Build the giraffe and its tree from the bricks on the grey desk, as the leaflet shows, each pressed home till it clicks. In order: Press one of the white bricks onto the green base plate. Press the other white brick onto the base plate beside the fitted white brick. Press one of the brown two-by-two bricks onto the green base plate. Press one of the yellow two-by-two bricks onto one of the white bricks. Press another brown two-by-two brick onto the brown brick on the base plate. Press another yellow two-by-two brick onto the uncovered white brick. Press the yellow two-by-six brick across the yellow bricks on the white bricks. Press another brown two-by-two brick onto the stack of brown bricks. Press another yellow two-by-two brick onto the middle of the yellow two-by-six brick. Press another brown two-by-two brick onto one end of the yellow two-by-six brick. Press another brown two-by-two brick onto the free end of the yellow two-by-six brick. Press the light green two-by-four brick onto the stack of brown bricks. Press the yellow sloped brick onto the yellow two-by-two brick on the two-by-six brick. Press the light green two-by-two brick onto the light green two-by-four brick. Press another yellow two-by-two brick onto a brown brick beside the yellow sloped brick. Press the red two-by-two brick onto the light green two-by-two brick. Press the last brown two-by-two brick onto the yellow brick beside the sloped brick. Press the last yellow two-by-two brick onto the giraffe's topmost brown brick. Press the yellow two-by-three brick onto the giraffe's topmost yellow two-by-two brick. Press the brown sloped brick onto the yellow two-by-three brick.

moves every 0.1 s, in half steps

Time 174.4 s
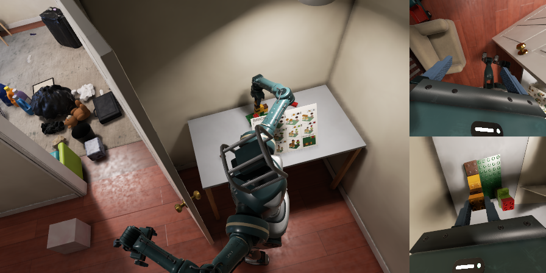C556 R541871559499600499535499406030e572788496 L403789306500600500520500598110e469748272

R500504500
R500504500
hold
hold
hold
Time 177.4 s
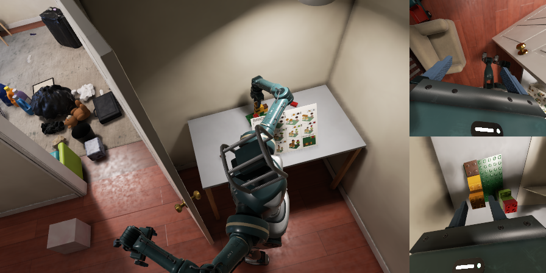C556 R541873560500600499534499406047e570789497 L403789306500600500520500598110e469748272

R500454500e514494490
R500460500
R500472500
R500486500
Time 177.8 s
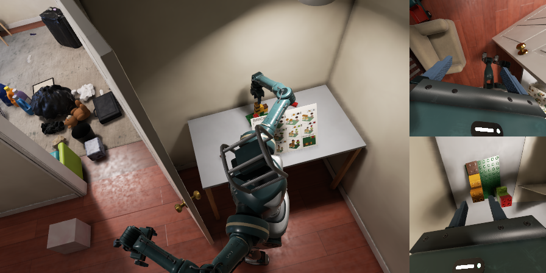C556 R541865560500600499534499406047e573787495 L403789306500600500520500598110e469747272

hold
hold
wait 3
R498502500
hold
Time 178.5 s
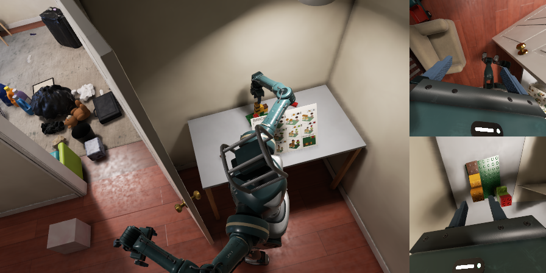C556 R541865560500600499534499406047e573787495 L403789306500600500520500598110e469747272

hold
hold
B497499499
B489496497
B477492494
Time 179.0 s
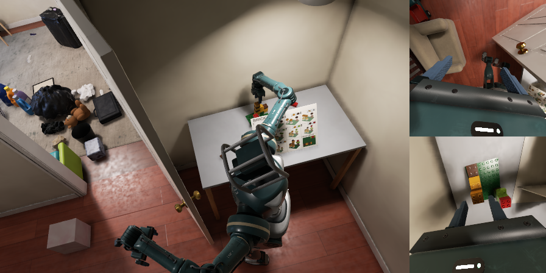C556 R544865560500600499534499406047e574787495 L405789307501600500521500598110e470747273

B465487491
B455484489
B447481487
B441479485
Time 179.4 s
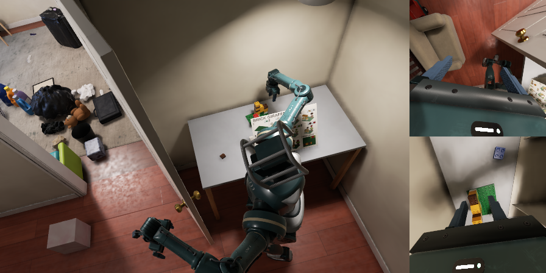C556 R571865562500600499530499405047e596787496 L424789314501600500524500597110e486747277

B437478483
B436478483
B438478484
B442480485
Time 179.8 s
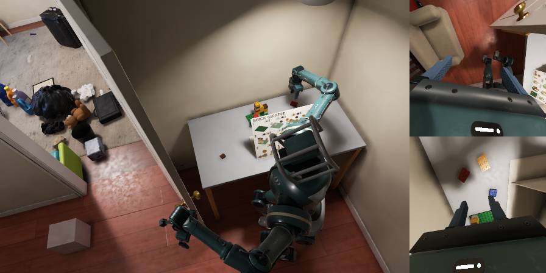C556 R608865563500600499526499403047e630787496 L449789322500600500529500596110e509747282

B449482487
B457485489
B467488491
B479492494
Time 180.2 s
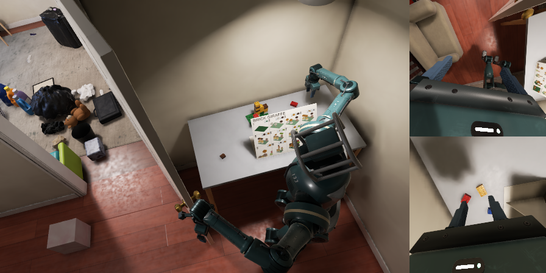C556 R632865563500600499523499403047e654787495 L466788327500600500531500595110e525747286

B491497497
hold
hold
hold
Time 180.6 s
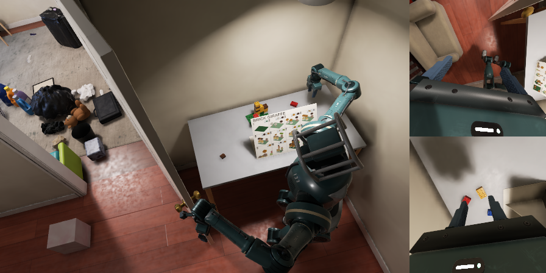C556 R632865563500600499523499403047e656787495 L466789327500600500532500595110e527747286

hold
hold
hold
R490504496500496500500
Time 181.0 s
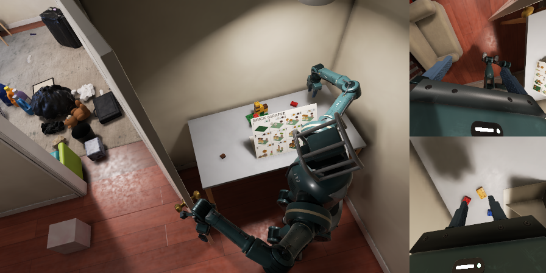C556 R633865563500600499523499403047e656787495 L466789327500600500532500595110e527747286

R480516491500492500500
R470546489500484500500
R465578486500476500500
R468598489500472500500
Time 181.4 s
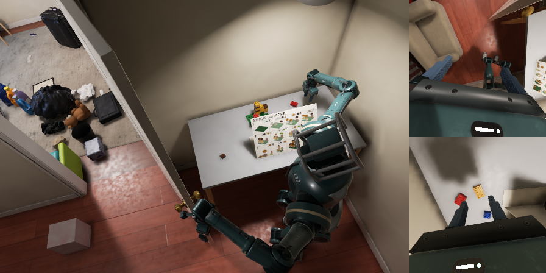C556 R626877560500600499536499407047e655789497 L466789327500600500532500595110e527747286

R476604491502470500500
R488594495502476500500
R496576498500484500500
R498548500
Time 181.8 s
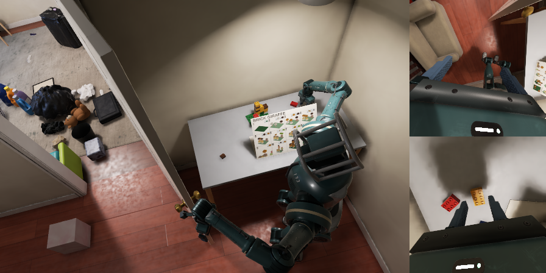C556 R624895559500600500549499413047e648794503 L466789327500600500532500595110e527747286

R500526500
R500512498
R500506498
Re504508500
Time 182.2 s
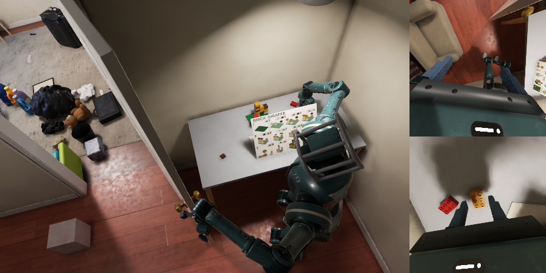C556 R624897559500600500549500413047e646795504 L466789327500600500532500595110e527747286

R500502500
hold
hold
R500512502
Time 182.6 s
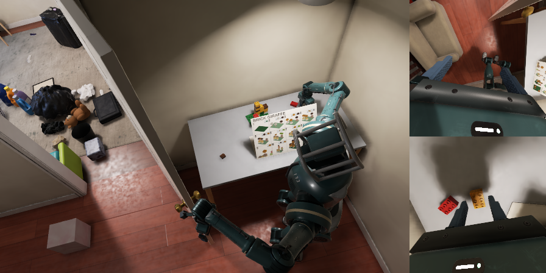C556 R624898559500600500549500413047e646796504 L466789327500600500532500595110e527747286

R498526502502500500500
R496536502
R498536500500500500460e471506519
R498526500500500500460e471504517
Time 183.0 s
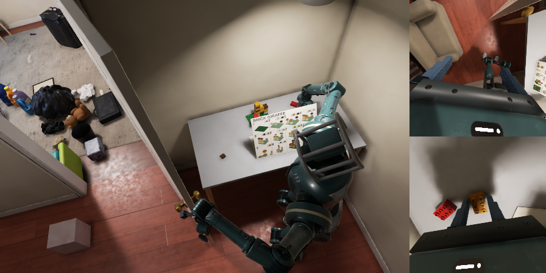C556 R624905559500600500549500413038e642797506 L466789327500600500532500595110e527747286

R502516500500500500460e481498513
R502506502500500500467e490500506
Re494500504
hold
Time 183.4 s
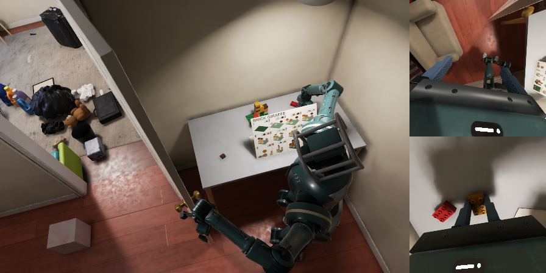C556 R624905559500600500549500413030e639797508 L466789327500600500532500595110e527747286

R500506500
hold
hold
R500490500
R496470500
